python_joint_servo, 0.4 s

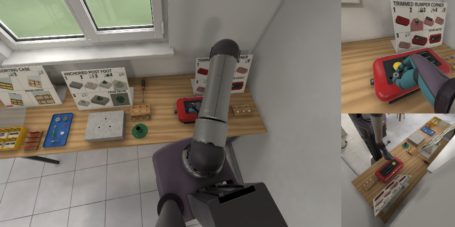R joints 30 71 -4 125 -18 -64 44, 420 -137 115, 40 35 -85, 66 -75 0, 7, tips 15 31 124, 15 62 125, 6 44 71, -10 41 63, -21 39 56. Torso joints 848. Base. Camera 4 134 955, 45 -13 -88, -28 -96 0
arm.servo_j([0.524, 1.237, -0.070, 2.187, -0.308, -1.117, 0.777])
arm.gripper.move(0.007)
arm.move_thumb(0.015, 0.031, 0.124)
arm.move_index(0.015, 0.062, 0.125)
arm.move_middle(0.006, 0.044, 0.071)
arm.move_ring(-0.010, 0.041, 0.063)
arm.move_little(-0.021, 0.039, 0.056)
torso.move(0.848)
base.move(0.000, 0.000, 0.000)

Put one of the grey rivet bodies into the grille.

arm.servo_j([0.486, 1.287, -0.036, 2.138, -0.244, -1.112, 0.760])
arm.gripper.move(0.004)
arm.move_thumb(0.015, 0.033, 0.123)
arm.move_index(0.015, 0.060, 0.125)
arm.move_middle(0.006, 0.043, 0.071)
arm.move_little(-0.021, 0.040, 0.057)
